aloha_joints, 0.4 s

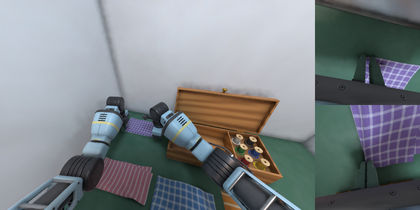R joints 77 -3 -48 63 35 -103 -31, 561 -11 15, 0 -1 -100, 97 -26 0, 2. L joints 72 -1 -5 58 3 -106 80, 626 216 14, 0 0 -100, 96 -26 0, 9. Torso joints 430. Base. Head 0 38. Camera 187 0 552, 79 0 -62, 0 -100 0
[1.263, -0.021, -0.087, 1.012, 0.058, -1.858, 1.394, 0.08, 1.338, -0.059, -0.831, 1.094, 0.612, -1.801, -0.533, 0.01, 0.430, 0.000, 0.000, 0.000, -0.002, 0.663]

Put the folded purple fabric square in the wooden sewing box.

[1.273, -0.024, -0.089, 1.008, 0.055, -1.865, 1.396, 0.22, 1.337, -0.061, -0.833, 1.087, 0.612, -1.798, -0.535, 0.02, 0.430, 0.000, 0.000, 0.000, -0.004, 0.663]
